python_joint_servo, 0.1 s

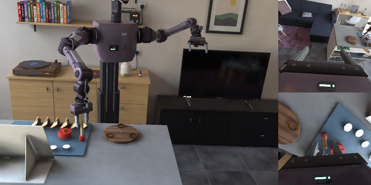R joints 88 33 -112 49 -71 14 -92, 610 -337 111, 0 0 -100, 36 -93 0, 45. L joints 105 139 -72 109 -76 41 -122, 274 552 420, 79 -30 -53, -32 -95 5, 110. Torso joints 893. Base. Camera 2029 -567 855, -87 34 -36, 34 94 5
right.servo_j([1.542, 0.568, -1.960, 0.858, -1.239, 0.242, -1.598])
right.gripper.move(0.045)
left.servo_j([1.825, 2.424, -1.257, 1.895, -1.328, 0.712, -2.138])
left.gripper.move(0.110)
torso.move(0.893)
base.move(0.000, 0.000, 0.000)

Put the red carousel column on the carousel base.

right.servo_j([1.543, 0.569, -1.959, 0.861, -1.239, 0.241, -1.596])
